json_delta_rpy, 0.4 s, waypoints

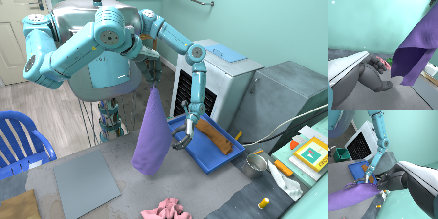R 499 17 492, 21 17 -96, -32 94 9, 0, tips 15 44 125, 23 49 125, 6 49 126. L 511 136 148, -12 -88 -46, -98 17 -6, 36, tips 15 -22 124, 21 -72 126, 4 -72 125. Base. Camera 945 -253 814, -62 46 -64, 53 84 9

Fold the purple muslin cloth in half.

{"right": {"position": {"x": -0.1, "y": 1.0, "z": 0.1}, "rotation": {"roll": -0.2, "pitch": 0.0, "yaw": 2.9}, "grip": 0.01, "thumb": {"thumb_x": 3.4, "thumb_y": 27.2, "thumb_z": -11.4}, "index": {"index_x": -4.0, "index_y": -17.3, "index_z": -8.3}, "middle": {"middle_x": -1.6, "middle_y": -10.4, "middle_z": -6.1}}, "left": {"position": {"x": -0.3, "y": -2.3, "z": -5.2}, "rotation": {"roll": 0.8, "pitch": -0.1, "yaw": -0.3}, "thumb": {"thumb_x": 0.1, "thumb_y": 0.3, "thumb_z": 0.0}, "index": {"index_x": 0.0, "index_y": -0.1, "index_z": 0.0}, "middle": {"middle_x": 0.0, "middle_y": -0.1, "middle_z": 0.0}}}
